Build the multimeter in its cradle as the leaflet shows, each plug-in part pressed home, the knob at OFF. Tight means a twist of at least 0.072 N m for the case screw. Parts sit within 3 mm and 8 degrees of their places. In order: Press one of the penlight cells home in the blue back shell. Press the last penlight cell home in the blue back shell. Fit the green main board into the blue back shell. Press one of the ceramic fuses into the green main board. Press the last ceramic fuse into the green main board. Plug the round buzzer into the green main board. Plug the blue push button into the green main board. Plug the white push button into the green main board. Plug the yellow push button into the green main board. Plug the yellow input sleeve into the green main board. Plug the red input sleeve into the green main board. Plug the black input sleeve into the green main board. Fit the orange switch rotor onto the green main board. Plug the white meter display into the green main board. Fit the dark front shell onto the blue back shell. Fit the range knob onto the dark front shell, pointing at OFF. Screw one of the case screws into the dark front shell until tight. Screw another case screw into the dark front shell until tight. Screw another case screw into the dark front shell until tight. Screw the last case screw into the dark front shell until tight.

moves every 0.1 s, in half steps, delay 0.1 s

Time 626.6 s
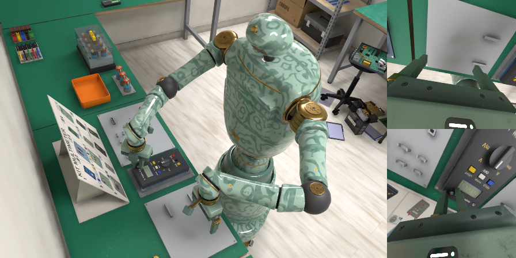C548 R468781444500600501598500482019e492733511 L533765383501600500451500587110e602701368

R500500502500428500481
R500500500500474500500
R500498500500522500500
R500498500500564500500
R500498500500592500500
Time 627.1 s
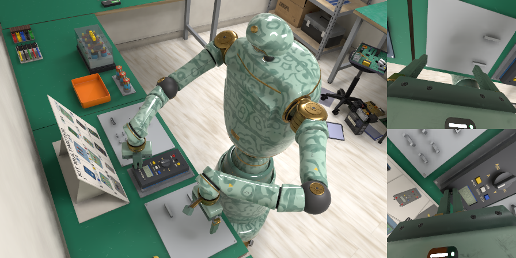C548 R468781444500600501600500507008e492733511 L533765383501600500451500587110e602701368

R500498500500604500500
R500498500498606500500
R500498500498606500500
R500498500500604500500
R500498500500604500500
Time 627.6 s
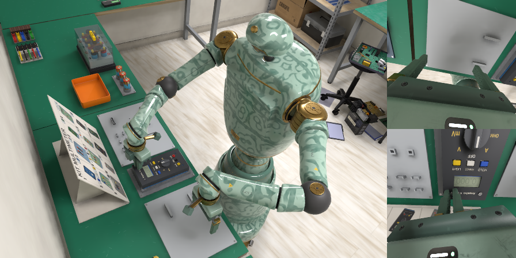C548 R468781444500600500562500422008e491733512 L533765383501600500451500587110e602701368

R500498502500606500500
R500498502500606500500
R500498502500604500500
R500498502500604500500
R500498502502600500500
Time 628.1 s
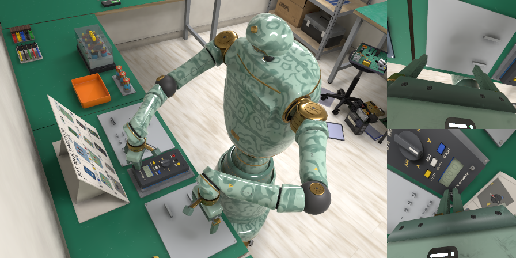C548 R468781444500600500470500405008e491732512 L533765382501600500451500587110e602701368

R500498502502576500500
R500498502500550500500
R500498502500538500500
R500498502500536500500
R500498502500534500500
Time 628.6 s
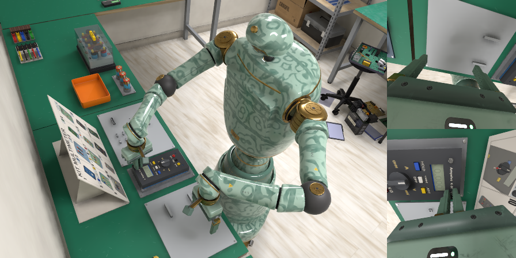C548 R468781444500600500422500437008e490731512 L533765383501600500451500587110e602701368

R500498502500538500500
R500498502500564500500
R500498502500590500500
R500498502500602500500
R500498504500600500500
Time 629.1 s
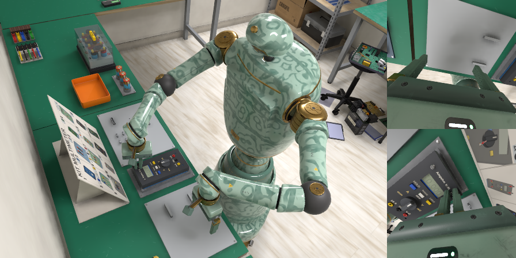C548 R468781444500600500400500493008e490730512 L533765383501600500451500587110e602701368

R500498504500576500500
R502498502502550500500
R502498502502536500500
R502498502500534500500
R502498502500534500500
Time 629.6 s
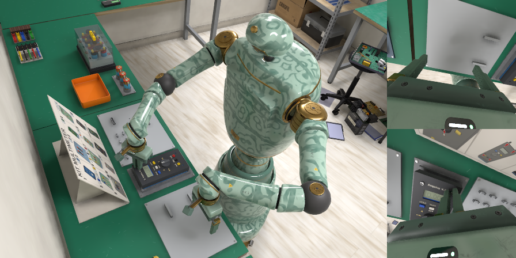C548 R468781444500600500412500548008e489729513 L532765383501600500451500587110e602701368

R502498502500538500500
R500498502500564500500
R500498502500590500500
R500498502500602500500
R502498502500604500500
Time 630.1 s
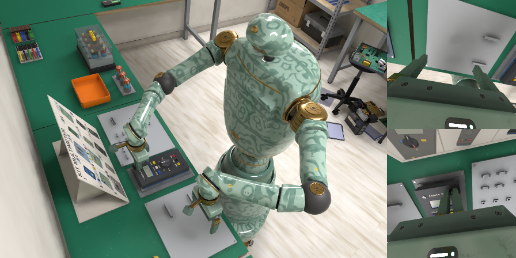C548 R468781444500600500456500590008e489728513 L533765383501600500451500587110e602701368

R502498502500604500500
R502498502500604500500
R502498502500606500500
R500498500500604500500
R500498500500592500500
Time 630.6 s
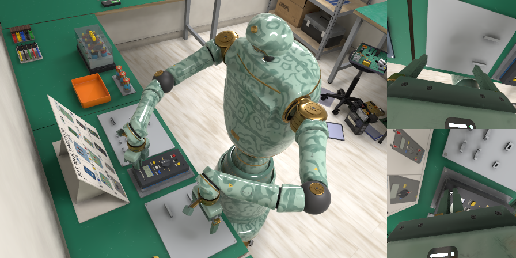C548 R468781444500600501550499587008e488727513 L532765383501600500451500587110e602701368

R500498500498574500500
R502498500498544500500
hold
hold
hold
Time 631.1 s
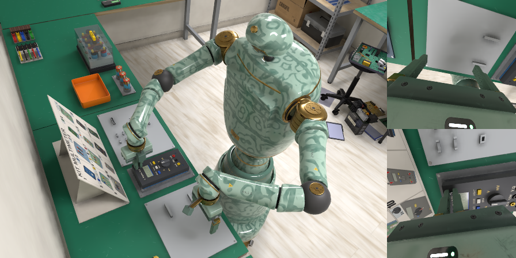C548 R468781444500600500583500556008e487725513 L532765383501600500451500587110e602701368

hold
R500498502500482500511
R500498502500460500500
R502498500500432500500
R502498500500408500500
R500498500500398500500
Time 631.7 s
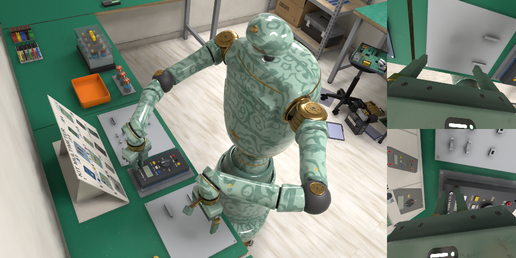C548 R468781444501600500556499583019e487726513 L533765383501600500451500587110e602701368

R500500500500396502500
R500500502500396502500
R502498502500396500500
R502498500500394500500
R500498500500394500500
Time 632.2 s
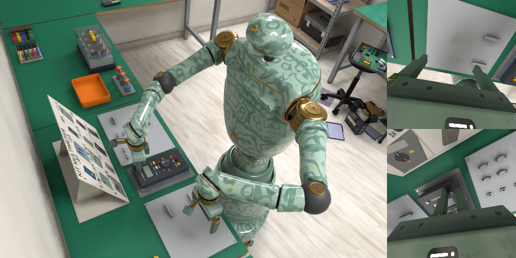C548 R468781444500600500462500593019e488728513 L533765383501600500451500587110e602701368

R500500500500396500500
R500500500500396500500
R502498500500394500500
R502498500500394500500
R502500500500396502500
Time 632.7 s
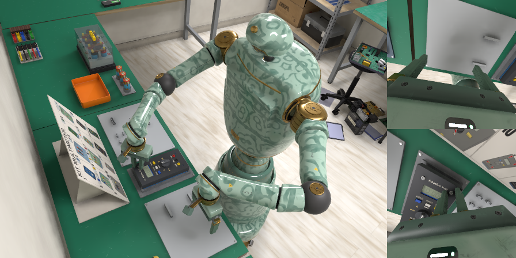C548 R468781444501600500402501519019e489730513 L533765383501600500451500587110e602701368

R500500502500396502500
R500498502500394500500
R500498500500394500500
R500498500500396500500
R502500502500396500500
